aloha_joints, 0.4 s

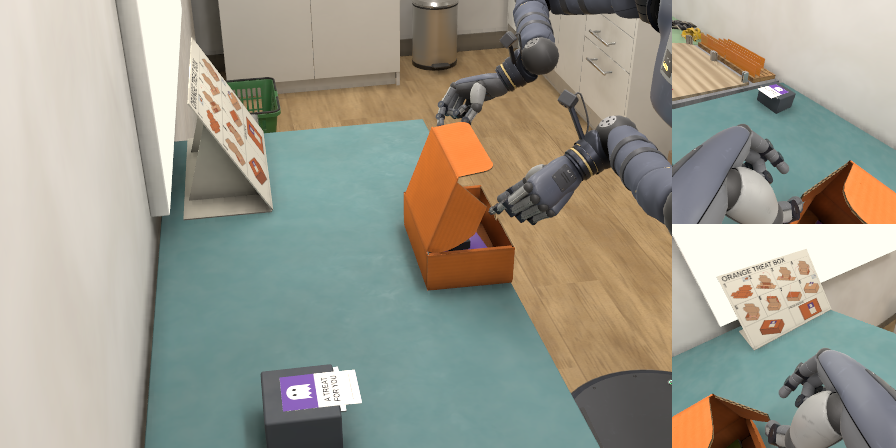R joints 68 58 -91 137 11 -83 151, 500 -172 197, 54 49 -69, 67 -75 0, 16, tips 15 25 124, 15 69 125, 6 43 75, -10 40 66, -21 39 60. L joints 64 49 -95 139 0 -102 165, 477 155 189, 68 -41 -61, -51 -86 0, 16, tips 15 -25 124, 15 -69 125, 6 -43 74, -10 -40 66, -21 -40 60. Torso joints 745. Base. Camera 842 1507 952, -5 -87 -50, -100 8 -4
[1.112, 0.847, -1.664, 2.434, 0.001, -1.776, 2.879, 0.17, 0.015, -0.025, 0.124, 0.015, -0.069, 0.125, 0.006, -0.043, 0.074, -0.010, -0.040, 0.066, -0.021, -0.040, 0.060, 1.183, 1.020, -1.587, 2.399, 0.184, -1.441, 2.641, 0.17, 0.015, 0.025, 0.124, 0.015, 0.069, 0.125, 0.006, 0.043, 0.075, -0.010, 0.040, 0.066, -0.021, 0.039, 0.060, 0.745, 0.000, 0.000, 0.000]

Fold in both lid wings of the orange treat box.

[1.007, 0.785, -1.571, 2.320, -0.046, -1.727, 2.818, 0.16, 0.015, -0.025, 0.124, 0.015, -0.069, 0.125, 0.006, -0.043, 0.074, -0.010, -0.040, 0.065, -0.021, -0.040, 0.060, 1.152, 0.926, -1.606, 2.297, 0.138, -1.431, 2.661, 0.16, 0.015, 0.026, 0.124, 0.015, 0.069, 0.125, 0.006, 0.043, 0.075, -0.010, 0.040, 0.066, -0.021, 0.039, 0.060, 0.744, 0.000, 0.000, 0.000]
